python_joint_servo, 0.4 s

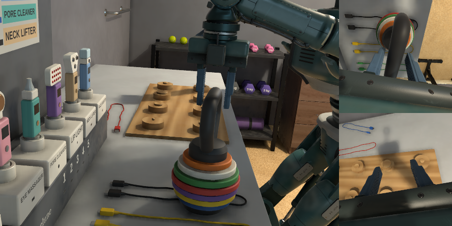R joints 95 94 -81 132 -113 58 42, 454 -354 247, 79 6 -61, 8 -100 0, 60. L joints 103 69 -84 72 -92 109 -100, 462 515 234, 0 1 -100, -97 23 0, 43. Torso joints 359. Base. Camera 554 1247 434, -1 -95 -30, -100 -1 6
right.servo_j([1.652, 1.633, -1.416, 2.310, -1.978, 1.010, 0.727])
right.gripper.move(0.060)
left.servo_j([1.796, 1.200, -1.463, 1.261, -1.599, 1.896, -1.745])
left.gripper.move(0.043)
torso.move(0.359)
base.move(0.000, 0.000, 0.000)

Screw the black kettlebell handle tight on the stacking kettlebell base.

left.servo_j([1.798, 1.197, -1.464, 1.257, -1.601, 1.900, -1.754])
left.gripper.move(0.050)
